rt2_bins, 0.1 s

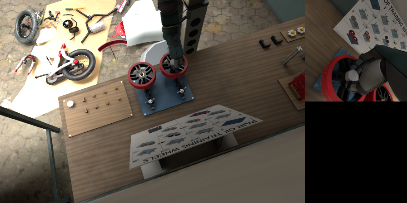R 142 406 119, 9 -1 -100, 11 99 0, 27, tips 15 25 124, 24 66 126, 7 68 125. Base. Camera 328 808 825, -5 -35 -94, -94 33 -7

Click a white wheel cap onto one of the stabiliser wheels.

0 128 128 128 128 128 128 184 128 125 128 128 130 128 128 130 128 128 128 128
